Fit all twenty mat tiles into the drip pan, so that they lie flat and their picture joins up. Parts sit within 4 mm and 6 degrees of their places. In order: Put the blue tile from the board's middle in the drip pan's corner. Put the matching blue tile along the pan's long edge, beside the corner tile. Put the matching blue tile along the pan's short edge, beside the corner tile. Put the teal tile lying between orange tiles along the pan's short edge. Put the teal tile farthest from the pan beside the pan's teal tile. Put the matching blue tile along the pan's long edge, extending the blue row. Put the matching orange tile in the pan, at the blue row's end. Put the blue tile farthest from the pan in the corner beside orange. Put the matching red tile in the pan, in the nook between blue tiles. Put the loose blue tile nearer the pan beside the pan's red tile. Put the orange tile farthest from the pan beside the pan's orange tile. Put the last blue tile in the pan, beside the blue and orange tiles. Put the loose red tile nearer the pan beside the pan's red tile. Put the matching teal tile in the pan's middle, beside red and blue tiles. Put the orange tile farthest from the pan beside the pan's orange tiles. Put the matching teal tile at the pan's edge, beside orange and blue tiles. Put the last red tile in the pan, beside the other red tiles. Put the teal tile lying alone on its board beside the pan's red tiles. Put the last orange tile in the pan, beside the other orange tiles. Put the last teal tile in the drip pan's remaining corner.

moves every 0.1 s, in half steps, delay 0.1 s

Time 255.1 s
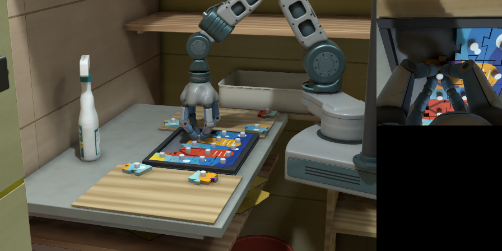C517 R502643688500600500545500411017t500482656i517500657m500518657r482500657e556531684

R500498500m500502500r498500500
R500486500m500502500
R500472500t500499500i502500500r498500500
R509458505500502500500t500498501i502500500
R522452511t500497502m500501501r498500501
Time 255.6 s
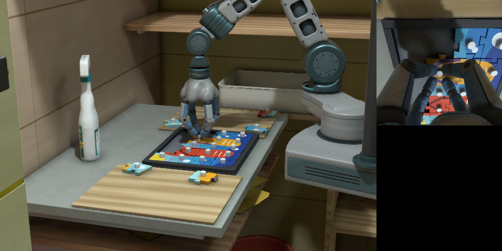C517 R502640688500600500545500411019t500482656i519500657m500520657r480500657e558530684

R547454524500504500500
R570464538499506498500t500498501i501500501
R592478549499508498500
R603490555500508500500
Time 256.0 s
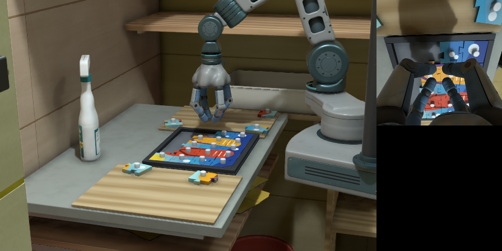C517 R513631695500600500542500409023t500479658i521500657m500521658r479500658e570526685

R610496556500508500500
R608498557499510498500
R598500553499510498500
R584502545
